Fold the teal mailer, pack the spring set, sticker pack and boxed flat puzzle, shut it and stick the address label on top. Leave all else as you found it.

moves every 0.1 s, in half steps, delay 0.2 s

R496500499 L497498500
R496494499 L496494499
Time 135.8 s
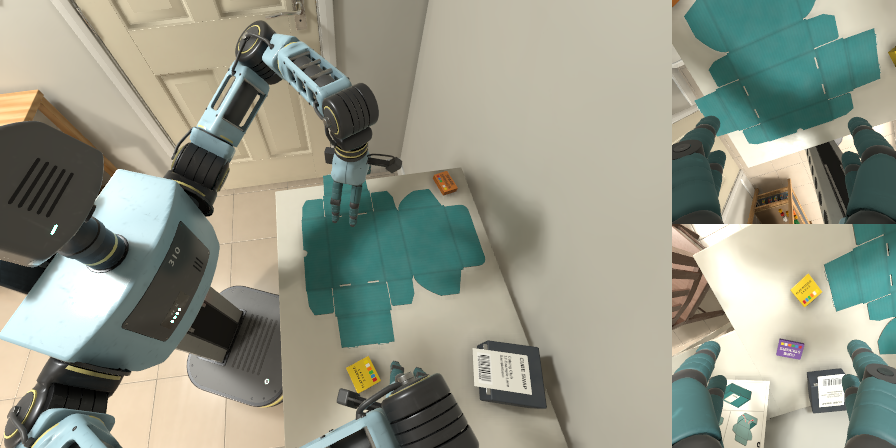C561 R515645245500600500526500597112t519434631i519566631m481566631r481434631e443603221 L498646347500600500474500403112t519566631i519434631m481434631r481566631e454606408

R496482499e503486503 L496482499e501482499
R499464499e503468503 L497464497e503464497
R497446500e502450504 L499444499e503446497
R497432500e503442508 L499432499e501438496
R496432499e502442507 L497432500e501438496
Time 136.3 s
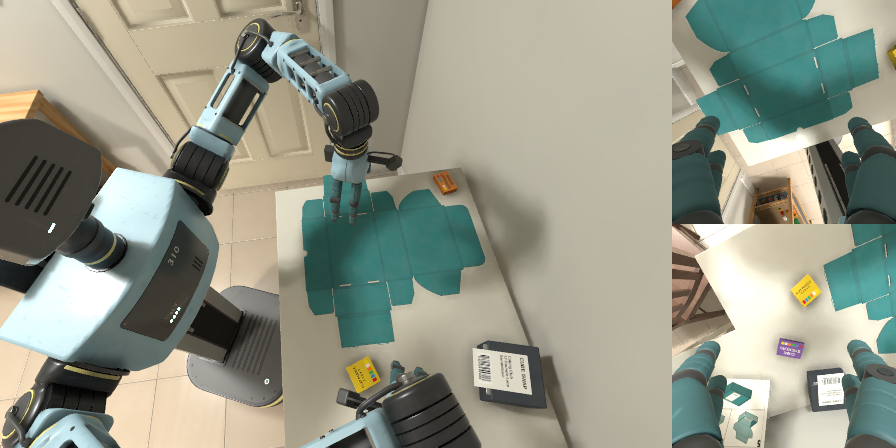C561 R515642245500600500526500597112t519434631i519566631m481566631r481434631e443601221 L498643347500600500474500403112t519566631i519434631m481434631r481566631e454604408

R497436497e503446506 L496436499e501440496
R497444497e503448503 L497442497e503444497
R497446497e503448503 L497444497e503444497
R496450499e503448500 L499448499e503446500
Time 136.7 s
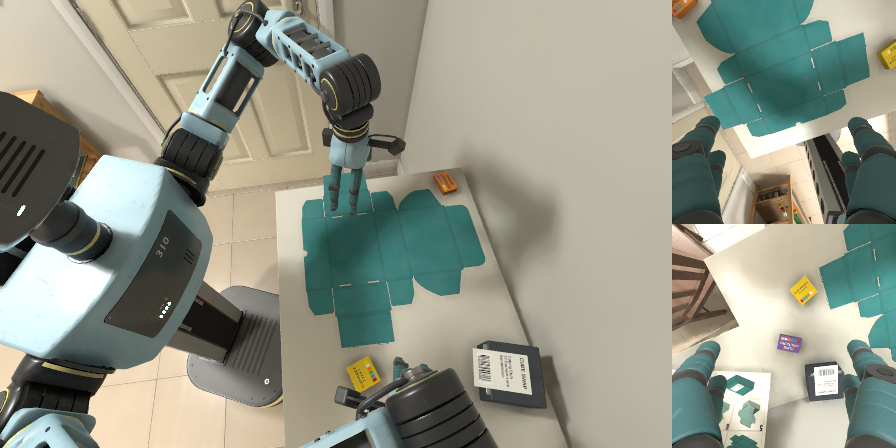C561 R515632246500600500526500597112t519434631i519566631m481566631r481434631e443592221 L498633348499600500474500403112t519566631i519434631m481434631r481566631e454594408

R496460499e501452496 L497460500e501450501
R496476499 L497476500
hold
hold
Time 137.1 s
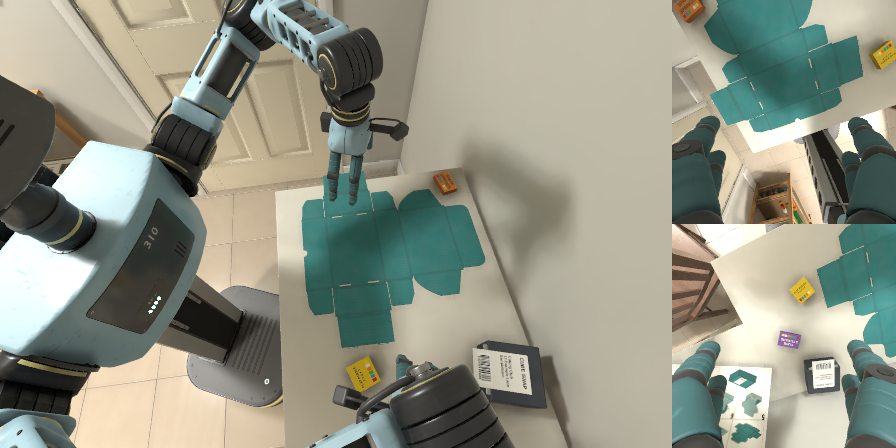C561 R515624245500600500526500597112t519434631i519566631m481566631r481434631e443583221 L498624347500600500474500403112t519566631i519434631m481434631r481566631e454585408

hold
B499501501
B493503510
B483508526
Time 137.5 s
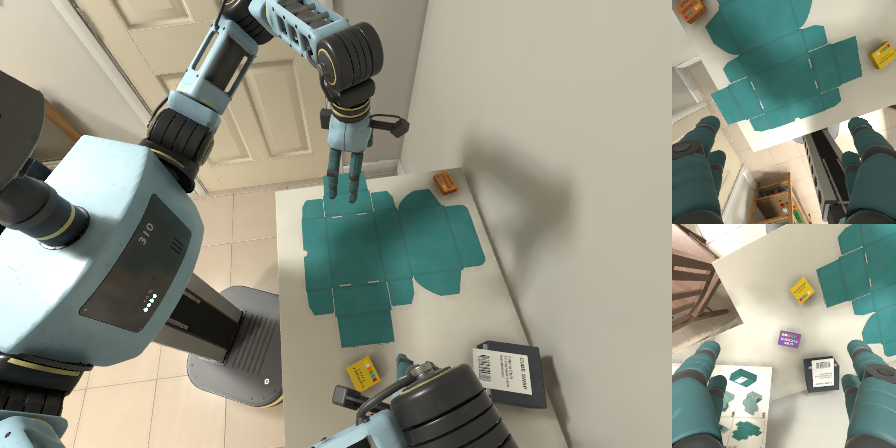C561 R515623245500600500526500597112t519434631i519566631m481566631r481434631e443581221 L498623348500600500474500403112t519566631i519434631m481434631r481566631e454583408

B471514543
B461519557
B454521567
B451522572
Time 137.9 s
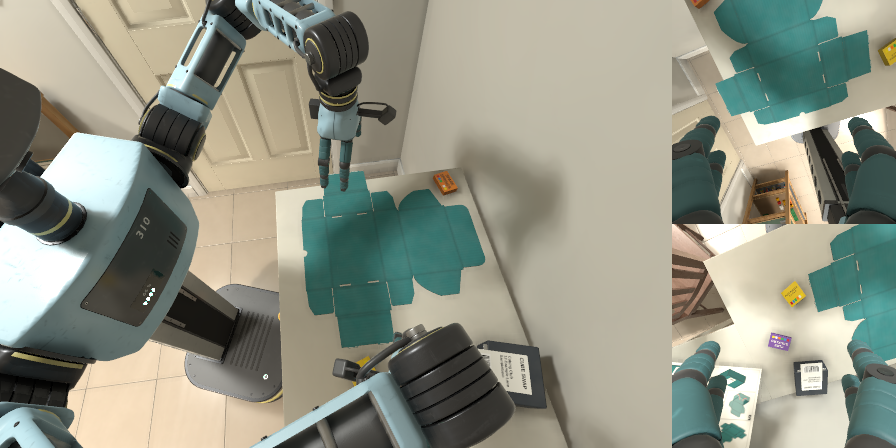C561 R514623257499600501520500598112t519434631i519566631m481566631r481434631e443581228 L491623357499600501480500402112t519566631i519434631m481434631r481566631e442583417

B452522572
B455520567
B462517557
B471513543
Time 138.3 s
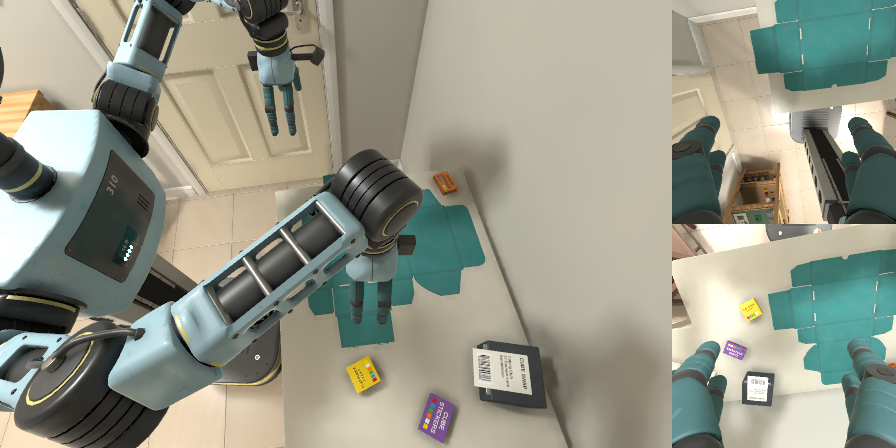C561 R504622293500600500502500600112t519434631i519566631m481566631r481434631e440581254 L464623389500600499498499400112t519566631i519434631m481434631r481566631e402583439

B483509526
hold
hold
hold
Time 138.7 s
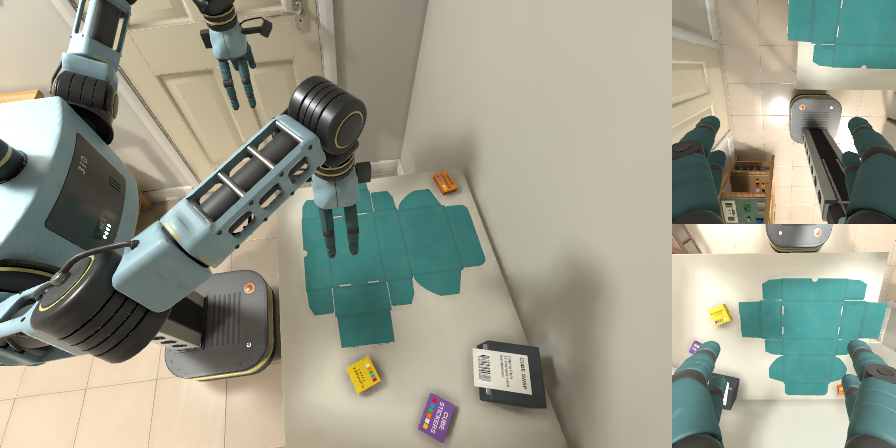C561 R491622322500600500487500599112t519434631i519566631m481566631r481434631e436581271 L437623410500600499513499401112t519566631i519434631m481434631r481566631e374583448

hold
hold
hold
hold
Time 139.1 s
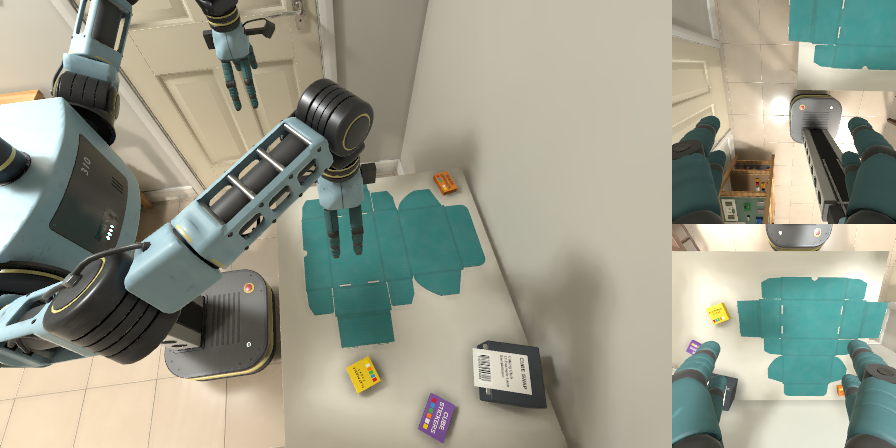C561 R494623321499600500487500599112t519434631i519566631m481566631r481434631e436581271 L439623409499600500513500401112t519566631i519434631m481434631r481566631e374583448

hold
hold
hold
hold
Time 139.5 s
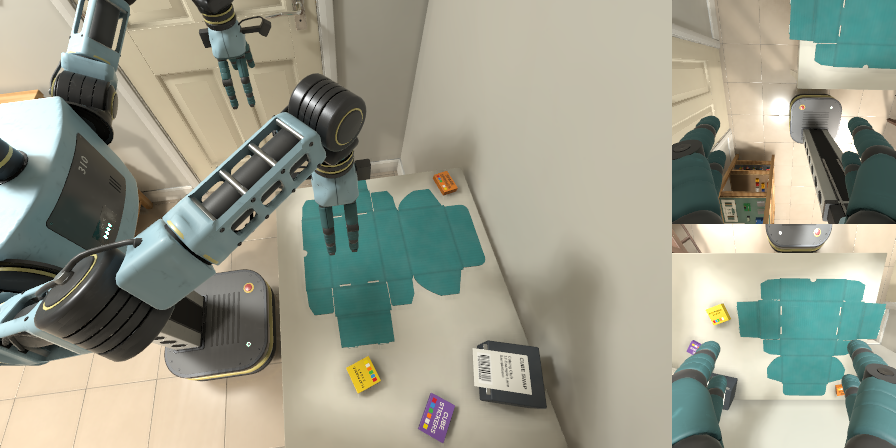C561 R492622322500600500487500599112t519434631i519566631m481566631r481434631e436581271 L438623410500600500513500401112t519566631i519434631m481434631r481566631e374583448

hold
hold
L497502489493498502500
L495508470480494503500
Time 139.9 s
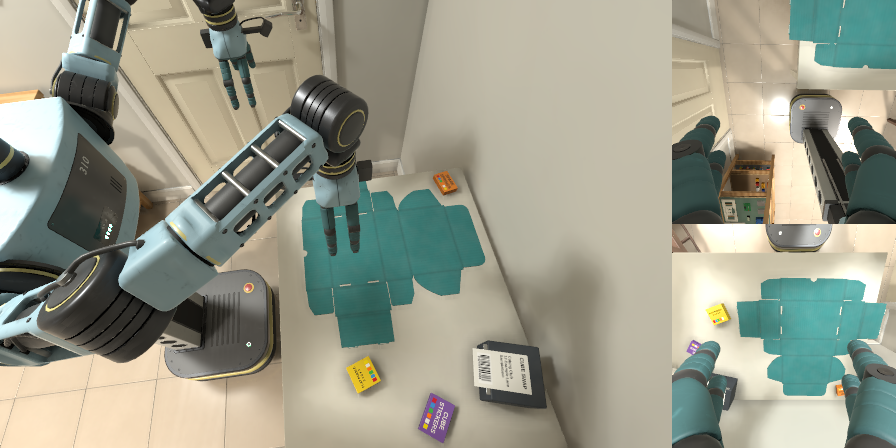C561 R492622321500600500487500599112t519434631i519566631m481566631r481434631e436581271 L438623409500600500513500401112t519566631i519434631m481434631r481566631e374583448

L491514445462488505500
L489516418444480510500e498522511
L485508393424470517500e495530514
L487490373405458526500e488538519
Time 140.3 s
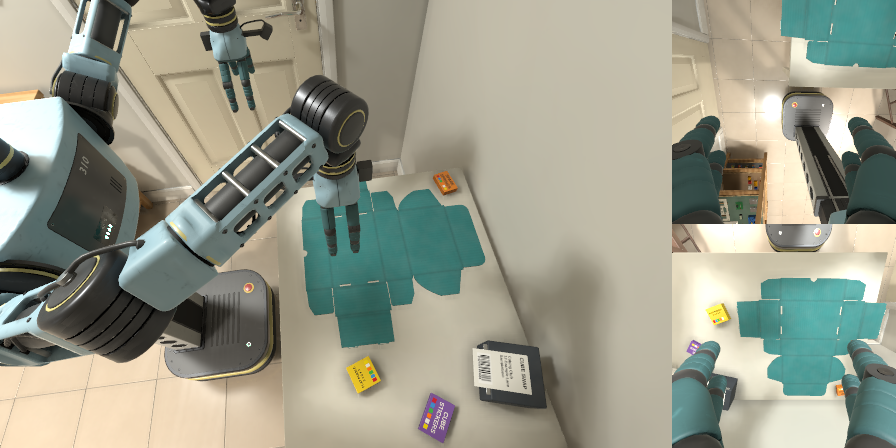C561 R492622321500600500487500599112t519434631i519566631m481566631r481434631e436581271 L438624406498600491516491402112t519566631i519434631m481434631r481566631e374585449

L494462363387444536500e485550522
L510428370373430551500e481558523
L535392393363416567500e478564523
L572368435357406582500e478564521
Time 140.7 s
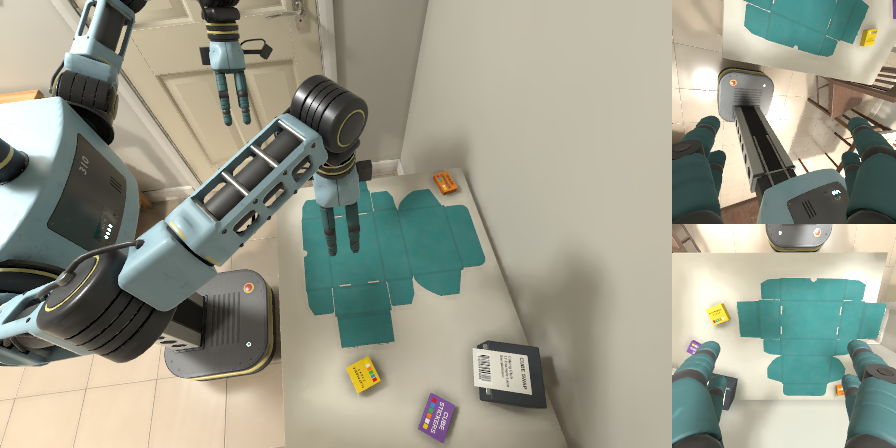C561 R492622321500600500487500599112t519434631i519566631m481566631r481434631e436581271 L436624386494584446538452421112t519566631i519434631m481434631r481566631e372590452

L623366492354396594500e482558516
L683392554360386599500e493542510
L740450613377376599500e521522501
L775528648408368592500e556506490
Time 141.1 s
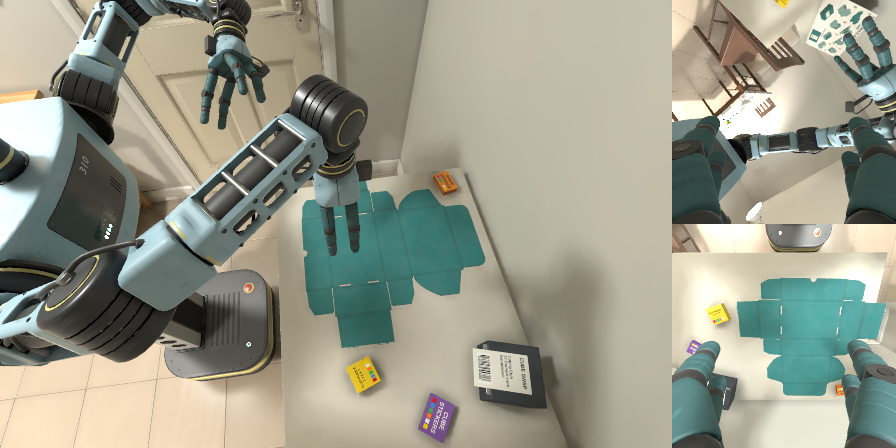C561 R492622322500600500487500599112t519434631i519566631m481566631r481434631e436581271 L445604371512522403583445497112t519566631i519434631m481434631r481566631e369599455

L779606655445370588500e593498477
L752670635480380588500
L701714601503398590500e630518452
L642736562514418593500e631536442
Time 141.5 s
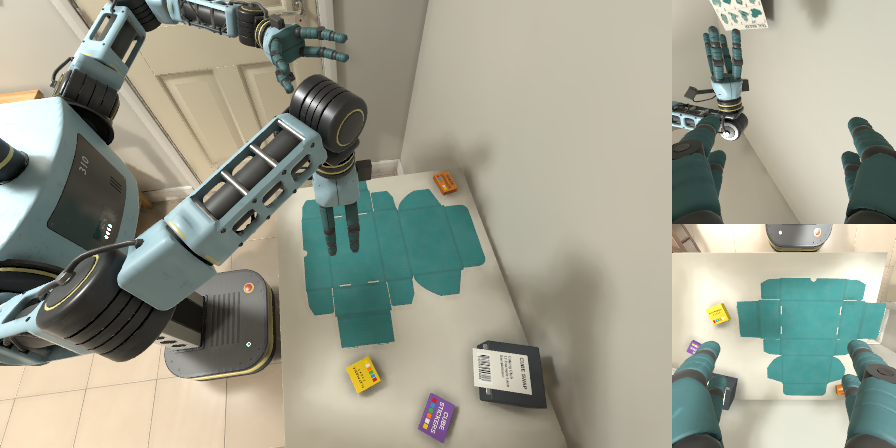C561 R492622322500600500487500599112t519434631i519566631m481566631r481434631e436581271 L488601392572492431570509571112t519566631i519434631m481434631r481566631e376601454

L584744524517438596500e620552437
L534734493513456594500e605554434
L496712469508472587500e587554436
L475676457505484576500e572550441
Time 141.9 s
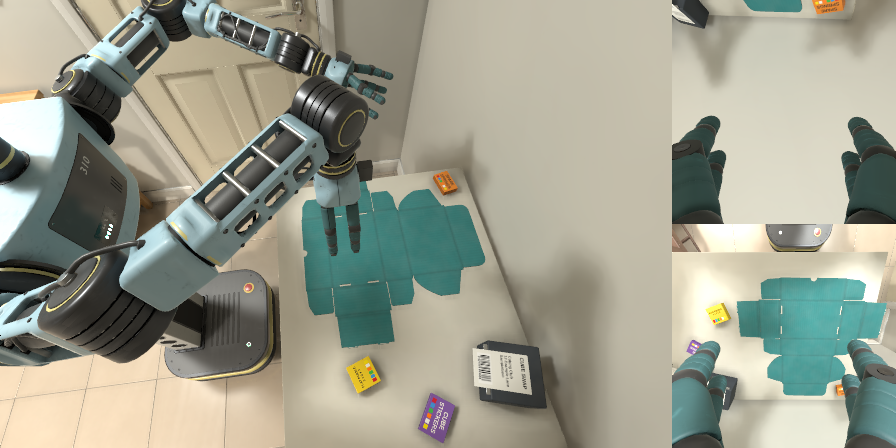C561 R493622321500600500487500599112t519434631i519566631m481566631r481434631e436581271 L517638406590535473517528594112t519566631i519434631m481434631r481566631e396604446

L465634456503492561500e551544452
L466590463501496542500
L477550475499498524500
hold
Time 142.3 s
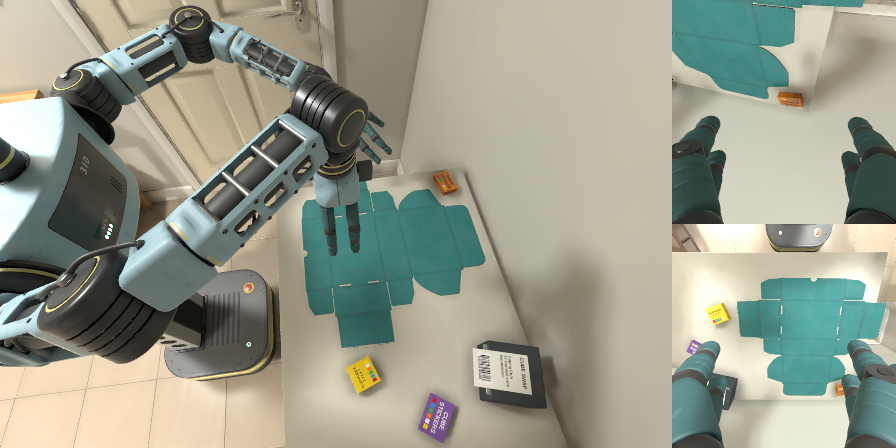C561 R492622321500600500487500599112t519434631i519566631m481566631r481434631e436581271 L516670402568572485493527596112t519566631i519434631m481434631r481566631e408613437

hold
hold
hold
hold
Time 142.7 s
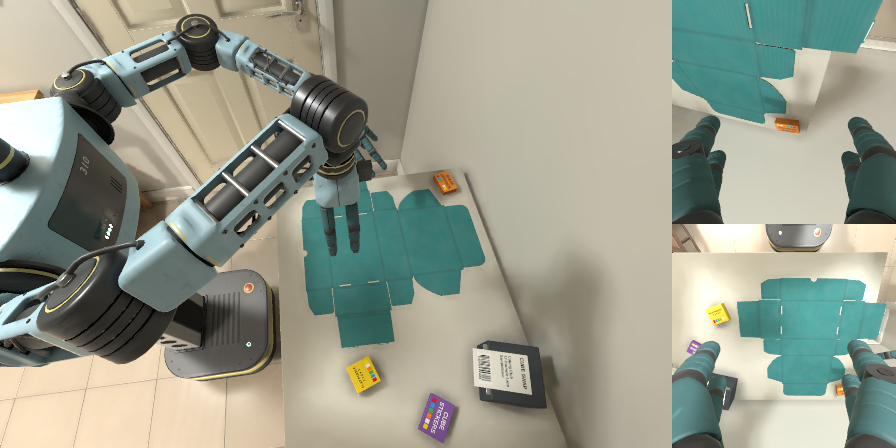C561 R492622321500600500487500599112t519434631i519566631m481566631r481434631e436581271 L513676399560579485489526596112t519566631i519434631m481434631r481566631e410615435

hold
L496498499
L494496497
hold
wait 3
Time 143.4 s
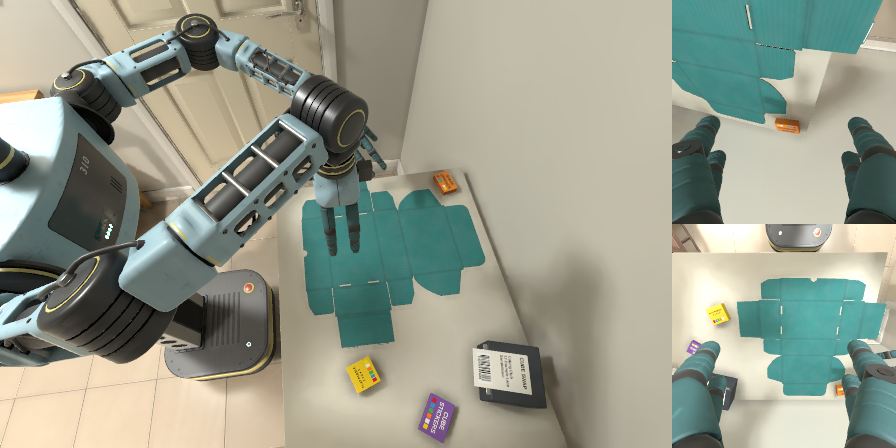C561 R492622321500600500487500599112t519434631i519566631m481566631r481434631e436581271 L513676399560579485489526596112t519566631i519434631m481434631r481566631e410615435

R496504504504496501500
R495512520516486504500
R493520543533472506500e510516495
R491526571551458507500e511522491
R489526594572446505500e512528484
R490518616592440498500e515540475
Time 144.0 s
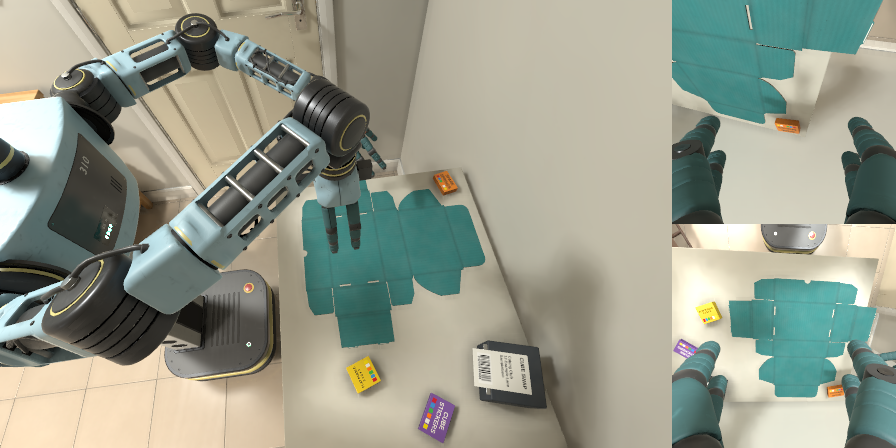C561 R492624325498600507481493598112t519434631i519566631m481566631r481434631e436582270 L513676399560579485489526596112t519566631i519434631m481434631r481566631e410615435

R496498627610444488500e517548467
R513474627624456476500e517554464 L499498499
R540450609630476463500e516558460
R577436578629504451500e514566456
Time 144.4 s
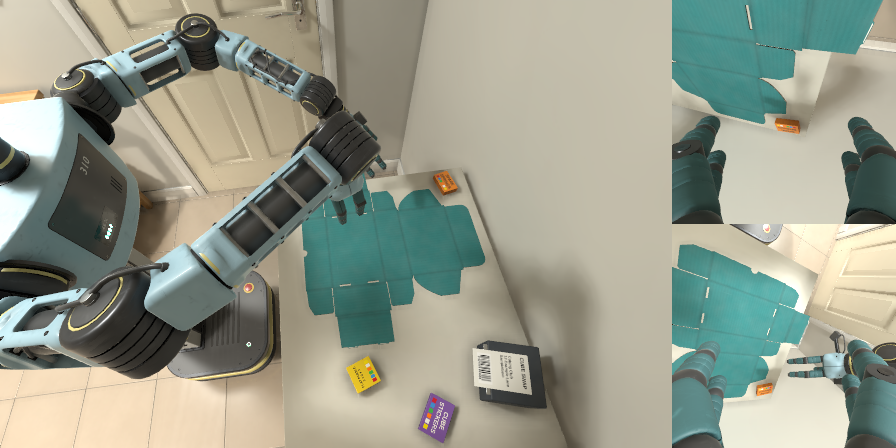C561 R491627343488587547453453575112t519434631i519566631m481566631r481434631e439587267 L513676399560579485489526596112t519566631i519434631m481434631r481566631e410615435

R618440532616536444500e511570450
R654466480593568445500e508574447
R677512425562594454500e504576446
R681570377527608468500e498572449
